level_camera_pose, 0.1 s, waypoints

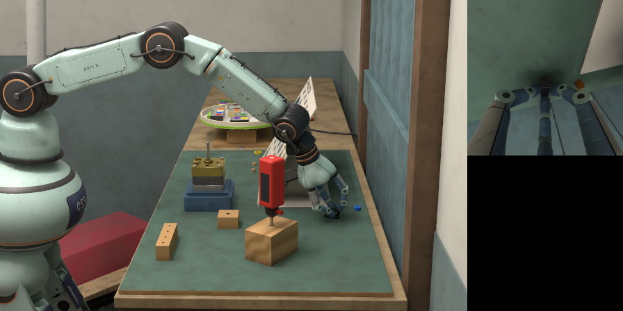R 233 653 1658, 43 90 10, 61 -37 70, 13, tips 0 -16 146, 12 8 146, -12 7 145. Base. Camera 693, -1 29 96, 100 2 0
R558663665543590510561463570013t500500500i500500500m500500500 B500500500

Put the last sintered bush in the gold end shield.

R548663660546589509560462570000t500503499i498495498m500499500 B500501500
